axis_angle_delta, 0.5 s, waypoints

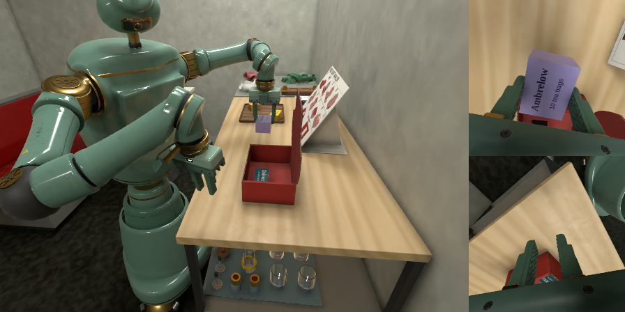R 474 -201 942, 0 20 -98, -100 2 0, 26. L 436 253 944, -1 1 -100, 97 25 0, 56. Base. Camera 776 -584 1300, -43 75 -50, 88 48 -4

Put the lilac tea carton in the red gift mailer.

right position: 0.0 0.0 0.0; rotation: 0.95 0.30 0.03 0.1
left position: 5.4 -12.2 -1.6; rotation: -0.11 -0.04 0.99 4.9; gripper: 4.7
base: 0.0 0.0 0.0
